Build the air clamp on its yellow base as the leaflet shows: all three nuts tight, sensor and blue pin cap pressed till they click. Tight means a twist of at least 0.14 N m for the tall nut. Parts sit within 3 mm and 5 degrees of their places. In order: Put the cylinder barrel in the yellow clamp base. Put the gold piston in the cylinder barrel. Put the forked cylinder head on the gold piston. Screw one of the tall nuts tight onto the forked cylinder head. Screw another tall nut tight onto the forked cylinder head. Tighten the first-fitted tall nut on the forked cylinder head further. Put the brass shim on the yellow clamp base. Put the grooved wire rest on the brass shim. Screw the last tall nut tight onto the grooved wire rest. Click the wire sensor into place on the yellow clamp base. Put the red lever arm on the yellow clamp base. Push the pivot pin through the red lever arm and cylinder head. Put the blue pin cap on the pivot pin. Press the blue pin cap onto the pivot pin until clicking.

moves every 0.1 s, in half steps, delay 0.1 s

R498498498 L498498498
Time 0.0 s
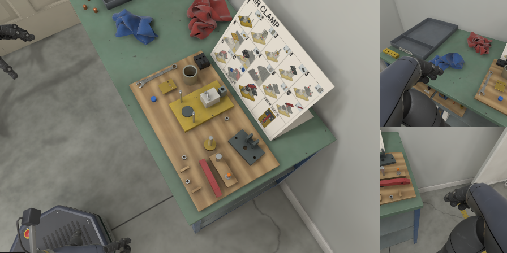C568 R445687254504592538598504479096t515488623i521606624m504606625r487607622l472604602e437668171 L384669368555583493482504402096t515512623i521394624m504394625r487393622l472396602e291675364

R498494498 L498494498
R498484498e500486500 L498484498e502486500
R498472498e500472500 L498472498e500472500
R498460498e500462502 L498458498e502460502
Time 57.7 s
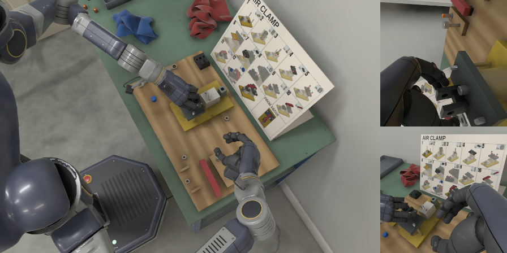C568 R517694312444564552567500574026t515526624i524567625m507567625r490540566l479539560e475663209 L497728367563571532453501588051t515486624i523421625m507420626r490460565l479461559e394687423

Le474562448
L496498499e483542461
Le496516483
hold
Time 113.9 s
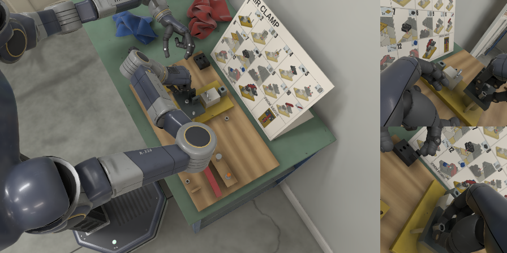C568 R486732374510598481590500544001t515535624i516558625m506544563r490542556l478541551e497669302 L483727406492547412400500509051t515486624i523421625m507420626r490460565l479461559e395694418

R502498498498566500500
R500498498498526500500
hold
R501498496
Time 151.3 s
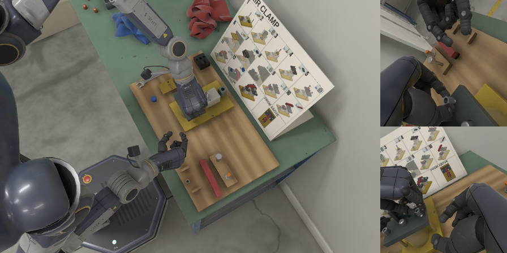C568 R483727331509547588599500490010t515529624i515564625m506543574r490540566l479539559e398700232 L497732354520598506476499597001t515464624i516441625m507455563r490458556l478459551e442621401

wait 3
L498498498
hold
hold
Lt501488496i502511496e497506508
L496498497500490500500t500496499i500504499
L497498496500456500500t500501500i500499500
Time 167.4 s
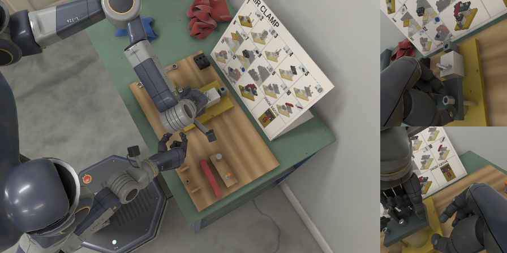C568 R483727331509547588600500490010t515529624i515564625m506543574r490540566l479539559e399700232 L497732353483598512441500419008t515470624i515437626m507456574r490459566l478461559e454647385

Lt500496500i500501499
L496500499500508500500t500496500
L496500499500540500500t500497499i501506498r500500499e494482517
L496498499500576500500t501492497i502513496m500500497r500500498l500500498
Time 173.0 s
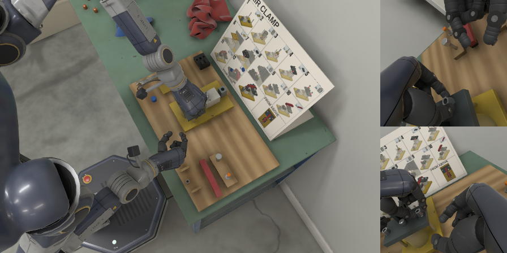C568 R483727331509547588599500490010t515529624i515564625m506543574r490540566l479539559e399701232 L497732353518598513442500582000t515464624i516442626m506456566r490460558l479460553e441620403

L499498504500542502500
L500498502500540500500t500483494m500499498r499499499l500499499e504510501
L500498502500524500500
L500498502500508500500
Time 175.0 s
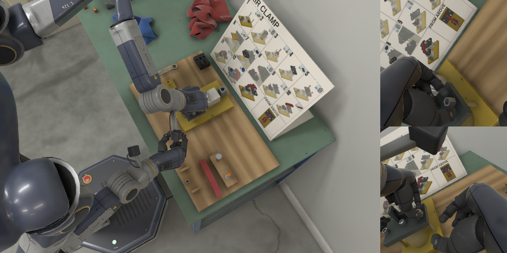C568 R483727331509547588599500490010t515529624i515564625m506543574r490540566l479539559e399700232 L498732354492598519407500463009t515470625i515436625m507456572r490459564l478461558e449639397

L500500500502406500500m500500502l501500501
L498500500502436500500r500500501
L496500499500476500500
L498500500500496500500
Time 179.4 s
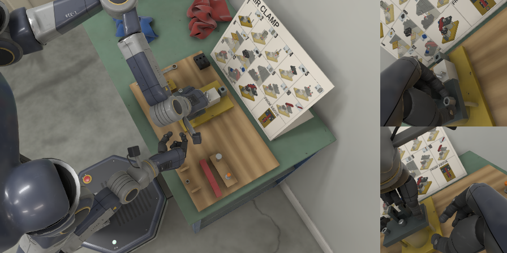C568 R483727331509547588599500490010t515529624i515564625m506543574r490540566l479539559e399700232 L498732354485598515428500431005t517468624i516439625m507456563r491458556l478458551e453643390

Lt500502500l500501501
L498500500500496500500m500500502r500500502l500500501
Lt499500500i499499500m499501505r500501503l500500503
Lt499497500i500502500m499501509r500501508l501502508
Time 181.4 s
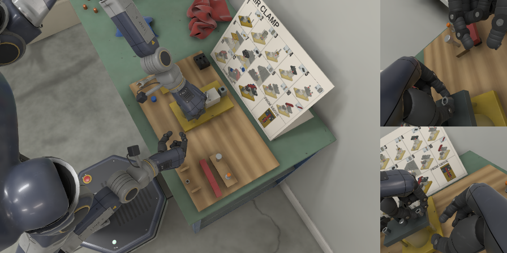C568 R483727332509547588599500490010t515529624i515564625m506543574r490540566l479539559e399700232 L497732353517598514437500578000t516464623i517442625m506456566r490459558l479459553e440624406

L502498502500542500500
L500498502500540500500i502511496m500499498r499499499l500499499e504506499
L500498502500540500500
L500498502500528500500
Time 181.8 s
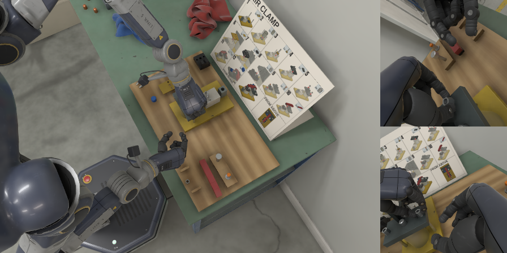C568 R483727331509547588600500490010t515529624i515564625m506543574r490540566l479539559e399700232 L497732353520598507468500595001t517465624i516442625m506456563r490458557l478459551e442620402

hold
hold
Lt499488496r500499499
L500498500500498500500t500494498i501506498r500499500e497506508
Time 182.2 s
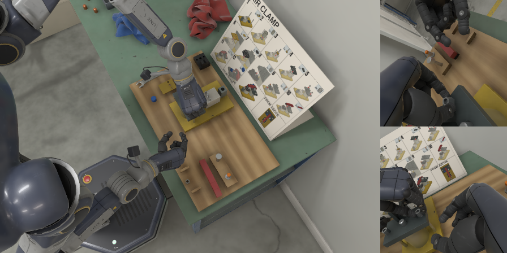C568 R483727331509547588599500490010t515529624i515564625m506543574r490540566l479539559e399700232 L497732354521598506476500597001t517465624i516442625m506455563r490458556l478458551e442621402

L500498500500490500500t500501500i500499500r500501500e494508511
L500498498500456500500t500502500i500498500r500501500e493498509
L503498496500420500500t500502500i500498500
L501498494498406498500t500501500e505496491
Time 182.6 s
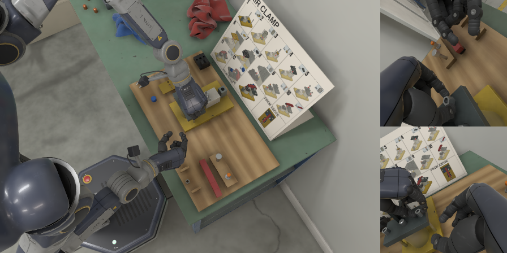C568 R483727332509547588600500490010t515529624i515564625m506543574r490540566l479539559e399700232 L497732354519598510454500589005t517467624i516440625m506455563r490458556l478458551e441621403

L499500494500404498500e505528507
L497500496500404500500e508558517
L496502497502406502500e517576508
L500500498502406502500
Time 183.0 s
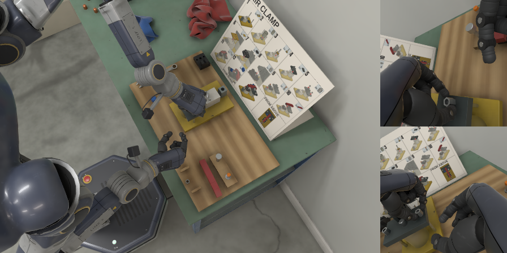C568 R483727331509547588599500490010t515529624i515564625m506543574r490540566l479539559e399700232 L498732353508598520406501534006t517468624i516439625m506455563r490458556l478458551e442627404

L500500498500404502500t499500500m500500502r500500502l500501501
L500500498500402500500e543546437
L500500498502402500500
L502500498502402500500l500500501e533538434
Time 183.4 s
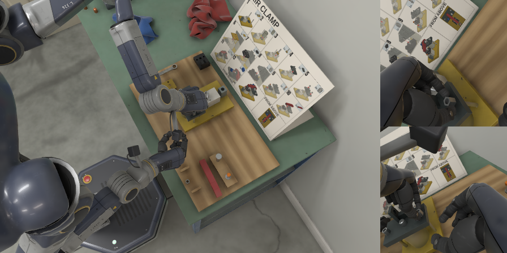C568 R483727331509547588599500490010t515529624i515564625m506543574r490540566l479539559e399700233 L498732354492598519408500462007t516469624i516439625m506455564r490459558l478459552e449639397

L500502500502408500500t501500500
L498500498502440500500i499500500m500500502r500500502l501500502
hold
Lt499501500i499499500m500500502r500502503l501501504
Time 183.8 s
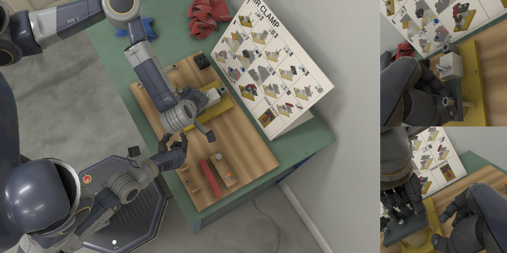C568 R483727331509547588599500490010t515529624i515564625m506543574r490540566l479539559e399700232 L498732353483598513441500419007t517469624i516439625m506456565r490459559l478459553e454647386

Li500498500m500500502r500502503
Lt498498500i500502500m500501508r500501506l500502505
Lt499496500
L498500500500504500500
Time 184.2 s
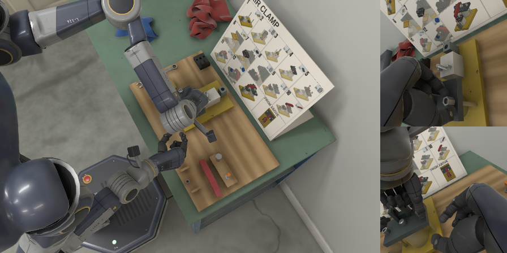C568 R483727331509547588600500490010t515529624i515564625m506543574r490540566l479539559e399700232 L498732353483598513441500419006t515468624i515438625m506457571r490460564l478461558e455647385

Lt500496500i500504500
L498498502500506500500t500501500i500502500
L498498500500536500500t501495499i501504499r500500499e493482523
L496500499498572500500t501489496i502509496m500500497r500500497l501499498e482464544
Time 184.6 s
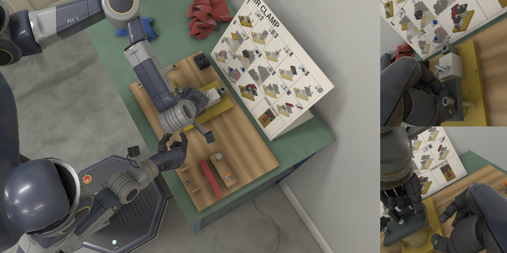C568 R483727331509547588600500490010t515529624i515564625m506543574r490540566l479539559e399700232 L498732353483598514435500424003t515467624i516440626m506457574r490460566l478461559e454647386

L494500499498590500500t501484495i502513495l501499497
L492498499500596500500m500500497r500500497e468460560
L494498501500598500500m500500497r500500497l501500498e461460564
L494498501498598500500i502513495m500500497r500500497l501500498
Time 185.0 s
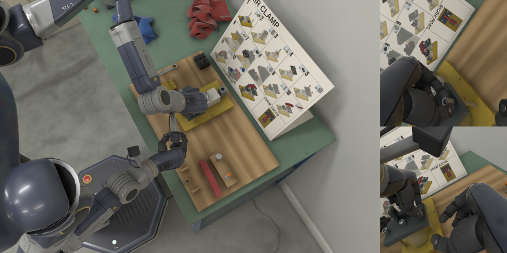C568 R483727331509547588600500490010t515529624i515564625m506543574r490540566l479539559e399700232 L498732353496598521402499483000t516464624i516441625m507456571r490460563l479460557e449639397

L494498503498598500500m500500497r500500497l500500498e447482570
L496500503498598500500m500500497r500500497l500500498
L496500503498594498500e481440504
L497498504498586498500m500500497r500499497l500499498
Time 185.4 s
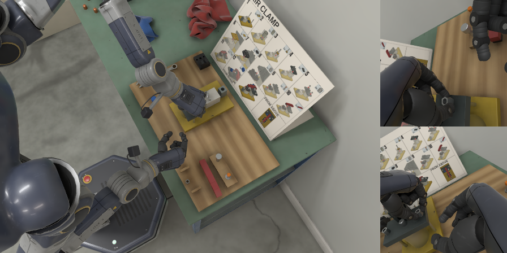C568 R483727332509547588600500490010t515529624i515564625m506543574r490540566l479539559e399701232 L497732353511598518416499554000t515464624i516442625m507456567r490460559l479460554e440632409

L502496502500572500500
L502496500498556500500m500500497l500499498e512470467
L502496502498546500500e503500496
L499498504500542500500i502512496m500499498r500499499l500499499
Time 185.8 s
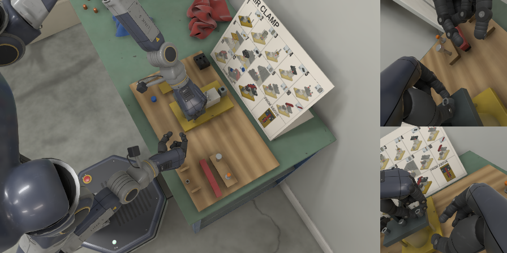C568 R483727331509547588600500490010t515529624i515564625m506543574r490540566l479539559e399700232 L497732353519598510454500589001t516465624i516442624m507456564r490459557l478459552e441620402

L500498502500540500500
L502498500500526500500e504510501
L502498500r499498499
hold
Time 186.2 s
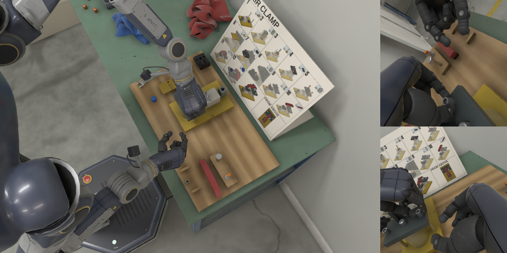C568 R483727331509547588599500490010t515529624i515564625m506543574r490540566l479539559e399700232 L497732354520598505476500597001t516464624i516441625m507455563r490458556l478459551e442622402

hold
Lt500492497i501508497
L500498500500490500500t500499500i500501500r500501500e495502507
L500498498500454498500t500501500i500499500e491496511
L503498496500420498500t500502500i500497500
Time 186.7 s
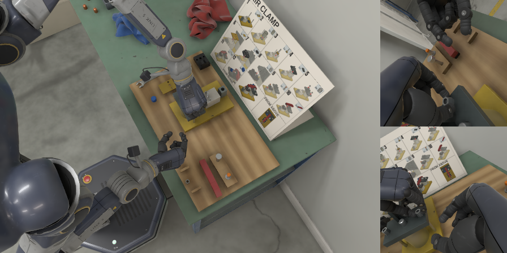C568 R483727331509547588599500490010t515529624i515564625m506543574r490540566l479539559e399700232 L497732354520598507468500595003t516465624i516441625m507455563r490458556l478458551e442622403

L501498496500406500500t500502500
L501498496500402500500e508526503
L499500496500404500500e508560519
L496502497502406500500e517578508
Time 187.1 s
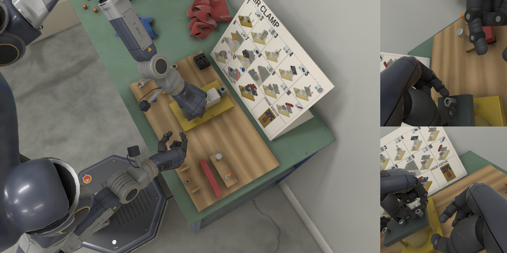C568 R483727331509547588600500490010t515529624i515564625m506543574r490540566l479539559e399700232 L498732353511598518414500551007t516469625i516438625m507455563r490458556l478458551e442623403

L500500498502406500500t500500499m500500501r500500501
L502500498500404500500t500501499m500500502r500500503l500500503
L502500498500402500500t499502500i499499500m500501507r500501504l500501504e540542443
L500500498502402500500m500501505r500502507l500501503
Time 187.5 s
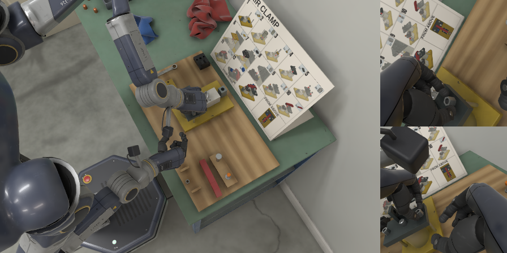C568 R483727332509547588599500490010t515529624i515564625m506543574r490540566l479539559e399700232 L498732354496598520402500480007t516469624i516438625m507455564r490458558l478459553e447637401

L500498498502402500500m500500503l501502504e535542432
L500500498502408500500m500501504r500501504
L500502500500440500500r500500502l501501503
L498502500m499501504r500500502
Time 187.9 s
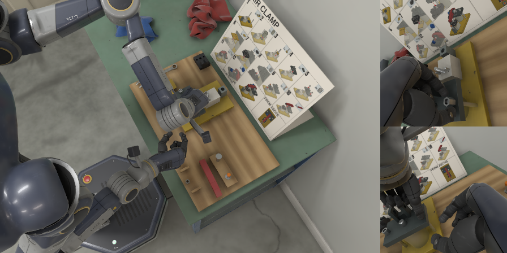C568 R483727331509547588599500490010t515529624i515564625m506543574r490540566l479539559e398700233 L498732353483598513438500422008t515470624i515437625m507457570r490460564l479461557e454646387

Ll500500502
L496498499m499499502
Lt500497500i500502500m500499502
Lt500495500i500503500
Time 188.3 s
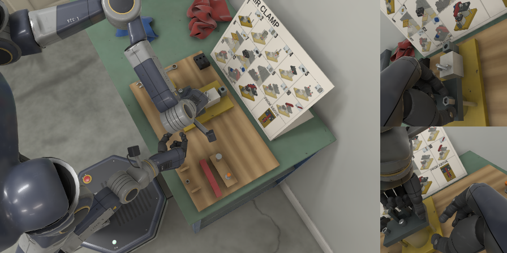C568 R483727331509547588599500490010t515529624i515564625m506543574r490540566l479539559e398700233 L498732353483598512441500419008t515470624i515437625m506457573r490460566l478461559e454647386

L500500500500504500500t500495500i500504500
Lt500495500i500504500
L498498502500506500500t500498500i500504500
L496498499500536500500t500497499i500502499e495480520
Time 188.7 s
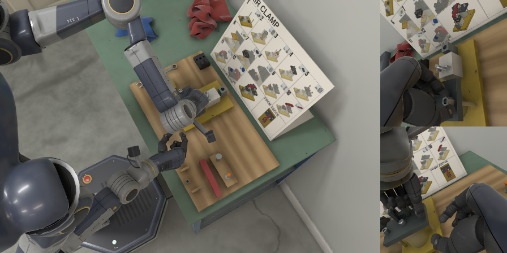C568 R483727331509547588599500490010t515529624i515564625m506543574r490540566l479539559e398700233 L498732353483598513439500421003t515466625i516440625m506456574r490460566l478461559e454647386

L496500499500572500500t501492497i501507497m500500498r500499499l501500499
L494500499500592500500t501486495i502512495m500500497r500500497l501500497e475462555
L494498499500596500500t501484494i502514495
L494498501498598500500i502513496m500500497r500500497e459460565
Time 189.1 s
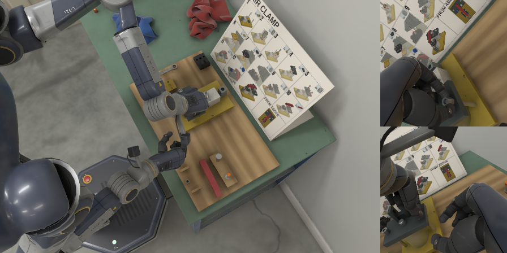C568 R483727331509547588600500490010t515529624i515564625m506543574r490540566l479539559e399700232 L498732353492598520406499465001t516465624i516441625m506456572r490460564l479461557e451641394

L494498501498598500500t501485495m500500497r500500497l501500498e456460563
L494498501500598500500m500500497l501499498e452476562
L494500501498598500500i502513495m500500497r500500497l500499498
L496500503498592500500m500500497r500499497l500500498e479444509
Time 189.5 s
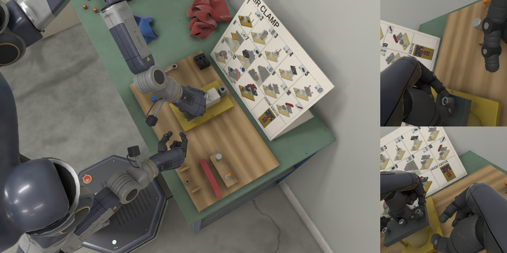C568 R483727331509547588600500490010t515529624i515564625m506543574r490540566l479539559e399700232 L497732353507598521408499538000t516464624i516441625m506456569r490460561l479460555e442634407

L497500504498586498500
L500498502498572498500m500500497r500499497l500499498
L502496500498552500500e513466463
L502496500498542500500
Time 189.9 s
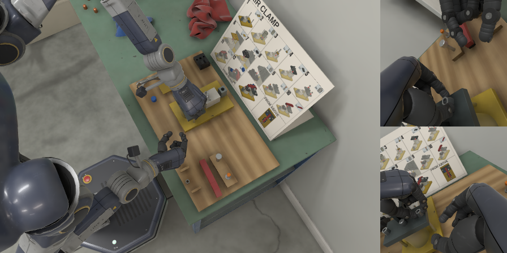C568 R483727331509547588599500490010t515529624i515564625m506543574r490540566l479539559e399700232 L497732353519598512445500584001t516464624i516442625m507456566r490459558l479460553e441621404

L500498502500540502500t500485495m500499498r500499499l500499499e504504497
L500498502500538500500
L500498500500530500500
L500498500500516500500t500486495m500500499r499499499
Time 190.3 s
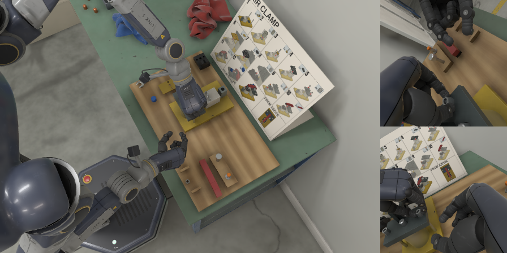C568 R483727332509547588599500490010t515529624i515564625m506543574r490540566l479539559e399700232 L497732354521598506472500596001t516464624i516441625m507455564r490458556l478458551e442621402

hold
hold
L500498500500496500500t500491497i502508497
L500498500500488500500t500499500i500501500e495504509
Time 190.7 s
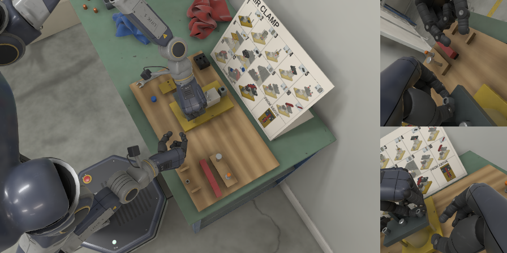C568 R483727331509547588599500490010t515529624i515564625m506543574r490540566l479539559e399700232 L497732354520598505476500597001t516464624i516441625m507455563r490458556l478458551e442622402

L500498498500456500500t500501500i500499500
L501498496500420498500t500503500i499498500
L501498494500406498500i500497500
L501498496500404500500e508526503
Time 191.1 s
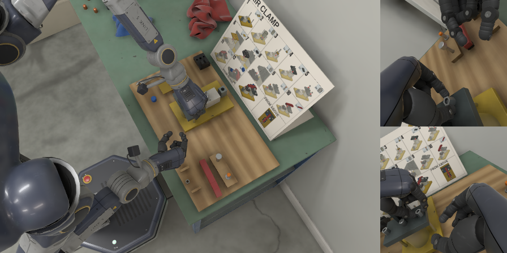C568 R483727332509547588600500490010t515529624i515564625m506543574r490540566l479539559e399700232 L497732353517598513438500579005t516467624i516439625m507455563r490458556l478458551e441621403

L499500496500404500500i500499500e510556513
L496502497502406502500i500501500e515578512
L498500498502406502500
L500500498502404500500t500501500m500500502r500500502l500500501
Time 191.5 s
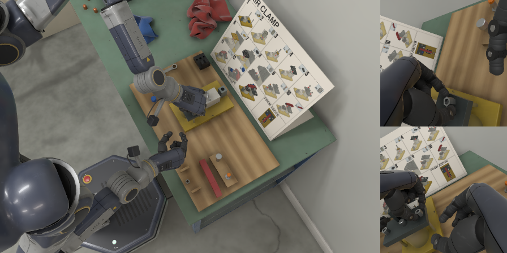C568 R483727331509547588599500490010t515529624i515564625m506543574r490540566l479539559e399700232 L498732354503598521401499517007t516468624i516438625m507455563r490458556l478458551e443631405

L500500498502402498500i499499500m500503504r501501504l501502503e542542439
L500500498500402500500m500501507l500501503
L502500498500402500500t499501500m500500504r501503504l501502505e533542436
L500502500502406500500i500499500m500500503r500501505
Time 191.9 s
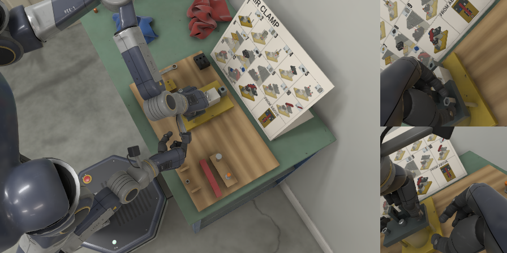C568 R483727331509547588599500490010t515529624i515564625m506543574r490540566l479539559e399700232 L498732354488598517416499445007t516469624i515437625m507457568r490459560l478460554e451642394

L498500500502440500500m500500502l501501504e515524460
Lr499499503l500501502
Lm500500502r500500502l500500502
L498498500500500500500m500500502r500500502
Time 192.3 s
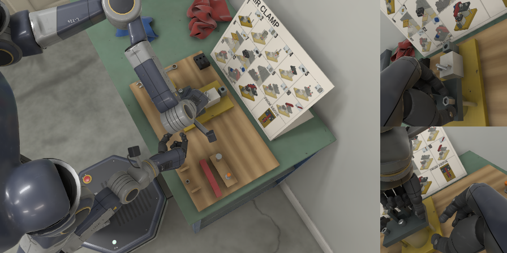C568 R483727331509547588599500490010t515529624i515564625m506543574r490540566l479539559e399700232 L498732353483598512441500419008t515469624i515436625m507457570r490460564l479461558e454647386

Lm499500502
L498500500t500497500i500503500m499499503
L498500500500502500500t500495500i500504500
L498500500500504500500i500504500
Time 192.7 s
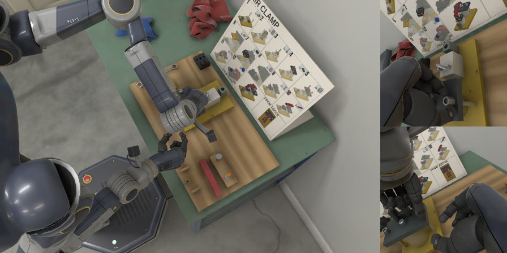C568 R483727331509547588599500490010t515529624i515564625m506543574r490540566l479539559e399700232 L498732353483598512441500419006t515468624i515437625m506457573r490460566l479461559e454647385

Lt500496500i500505500m500500501
L498498502500506500500t500501500i500503500
L496498499500536500500t501495498i501505498e493484523
L496500499500572500500t501489496i502510496m500500497r500500497l500500498e482466544
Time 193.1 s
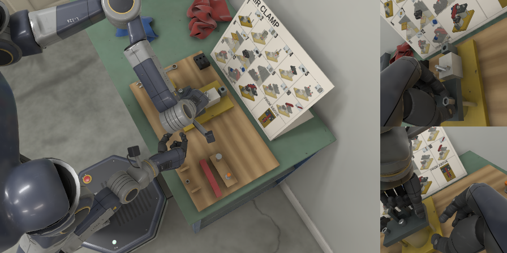C568 R483727331509547588600500490010t515529624i515564625m506543574r490540566l479539559e399700232 L498732353483598514435500424003t515466625i516440626m506456574r490460566l479461559e454647386

L494500499500592500500t501484494i502514494l501500497
L494498499498598500500i502513495m500500497e468462560
L494498499498598500500t501485495m500500497r500500497l501499497
L494498501498598500500m500500497e456462563
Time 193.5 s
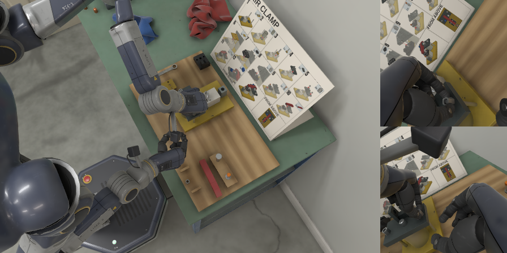C568 R483727331509547588600500490010t515529624i515564625m506543574r490540566l479539559e399700232 L498732353496598521401499483001t516464624i516442625m506456571r490460563l479461557e449639397

L494500501498598500500m500500497r500500497l500500498e449476564
L494500501498596500500m500500497r500500497l500500498
L496498501498592498500e479444509
L498500502498586498500i502514495m500500497r500499497l500499498
